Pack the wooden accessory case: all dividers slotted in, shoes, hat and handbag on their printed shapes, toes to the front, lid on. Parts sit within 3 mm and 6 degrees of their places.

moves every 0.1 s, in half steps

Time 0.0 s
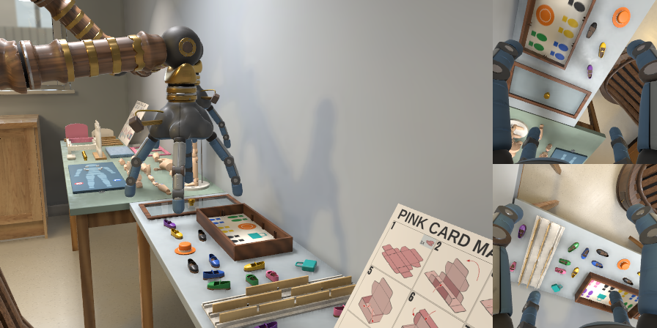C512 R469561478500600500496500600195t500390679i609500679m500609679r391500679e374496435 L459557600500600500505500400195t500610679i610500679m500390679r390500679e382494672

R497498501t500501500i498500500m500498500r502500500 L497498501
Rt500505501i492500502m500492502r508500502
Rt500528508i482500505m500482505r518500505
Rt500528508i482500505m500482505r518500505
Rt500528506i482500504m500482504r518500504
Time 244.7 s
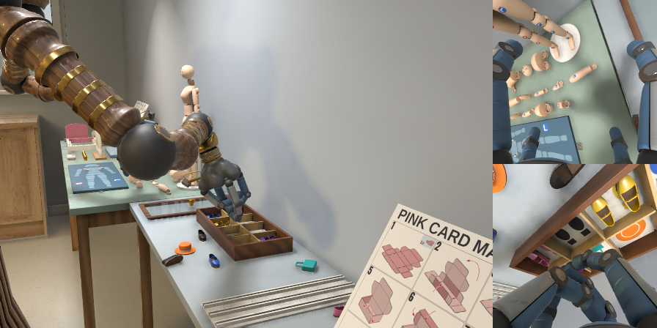C512 R494605564537593496583468546000t500535614i507500673m500493640r493500673e454539464 L404579683538578549570510430195t500610679i610500679m500390679r390500679e282511689

R486498461496460511500t500499507
R480498448493444515500e512454426
R478498440495432516500e513440412
R475498433497424517500e508432405
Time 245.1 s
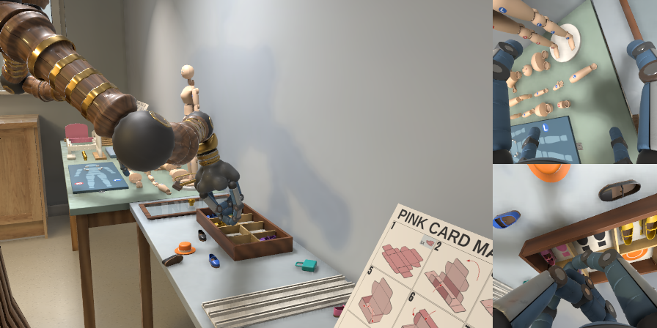C512 R490605557530595504566476572000t500535614i507500673m500492639r493500673e455530448 L404579683538578549570510430195t500610679i610500679m500390679r390500679e282511689

R473498432500422516500e503428406
R475496433503422511500t500499506e498426410
R476498432507420509500
R475500433508422507500
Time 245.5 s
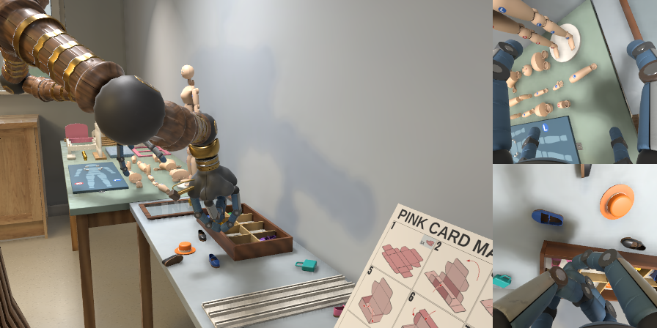C512 R483605541513597519508479598000t500535614i507500673m500492640r493500673e454514428 L404579683538578549570510430195t500610679i610500679m500390679r390500679e282511689

R476500439510426503500
R480504448512436503500t500499507
R485510463511452502500
R490512478507468500500
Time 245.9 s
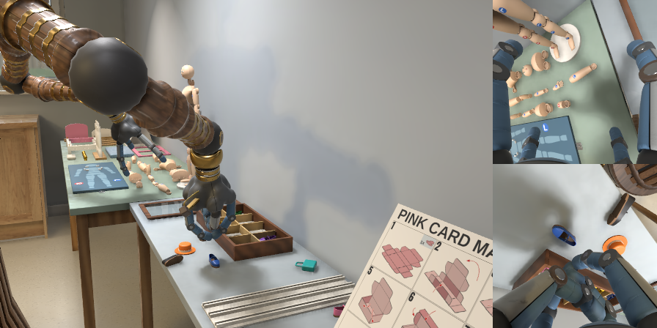C512 R478607531501595530463472589000t500535614i507500673m500492639r493500673e451502416 L404579683538578550570510430195t500610679i610500679m500390679r390500679e282511689

R495512490504484500500
R497508498502494501500
Rt500499506
R498500499
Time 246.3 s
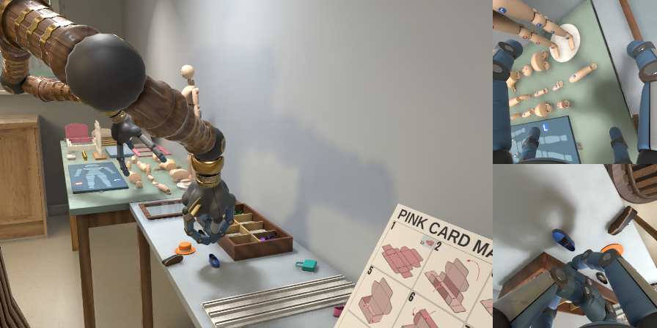C512 R478609529498595532456471585000t500535614i507500673m500492640r493500673e451502415 L404579683538578550570510430195t500610679i610500679m500390679r390500679e282511689

hold
hold
Rt500500507i513500506r488500506
hold
hold
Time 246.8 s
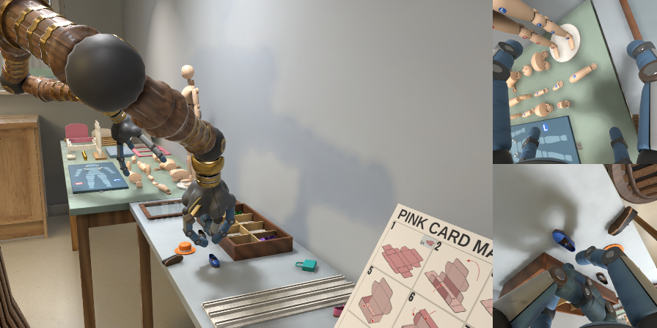C512 R478609529498595532456471585000t500535614i515500676m500492639r486500676e451502415 L404579683538578550570510430195t500610679i610500679m500390679r390500679e282511689

hold
Rr498500501
Rt500499506
Rt500499505
hold
Rt500499506
Rt500499507
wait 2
